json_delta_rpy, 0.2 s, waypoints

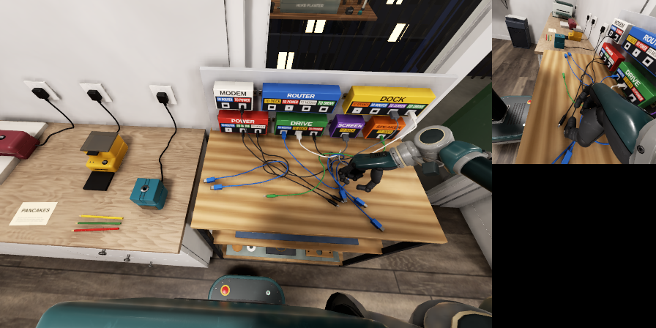R 410 -309 107, -37 19 -91, 43 90 2, 10, tips 18 29 106, 18 65 107, 7 43 74, -10 40 66, -21 39 59. Base. Head 3 57. Camera 122 -2 665, 54 3 -84, 5 -100 0

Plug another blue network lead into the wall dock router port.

{"arm": {"position": {"x": -7.4, "y": -11.3, "z": -2.0}, "rotation": {"roll": -0.5, "pitch": 0.0, "yaw": 9.5}, "grip": 0.12, "thumb": {"thumb_x": -0.1, "thumb_y": 0.0, "thumb_z": 0.0}, "index": {"index_x": -0.5, "index_y": 0.0, "index_z": -0.1}, "middle": {"middle_x": 0.0, "middle_y": 0.1, "middle_z": 0.5}, "ring": {"ring_x": -0.1, "ring_y": 0.5, "ring_z": -0.3}, "little": {"little_x": 0.3, "little_y": 0.0, "little_z": 0.1}}, "base": {"forward": 0.0, "left": -0.2, "turn_left": 0.0}, "head": {"pan": -0.1, "tilt": 0.0}}
